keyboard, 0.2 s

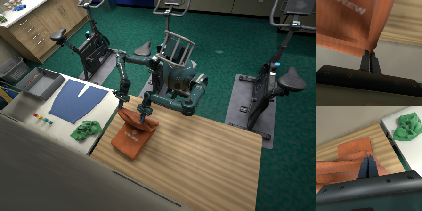R -446 996 619, -39 70 -59, -83 1 56, 3. L -260 998 489, -39 70 -60, 84 0 -55, 5. Base. Camera 2079, -11 85 52, 99 13 0

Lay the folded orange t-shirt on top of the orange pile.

R> a5 f11 s10 x2 L> a6 f12 s10 x2
